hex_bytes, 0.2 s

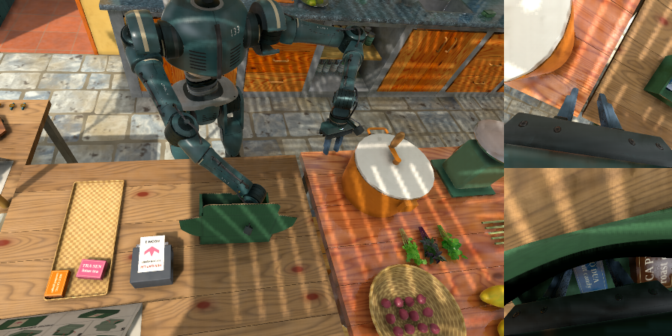R 105 1005 447, 0 100 -4, -100 0 -8, 62. L 396 813 683, 9 97 -23, -92 0 -39, 36. Base. Camera 1023, 10 81 57, 99 -12 0

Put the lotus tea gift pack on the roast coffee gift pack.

8077FF74E8008008006EC800800800800800800ABE800800800
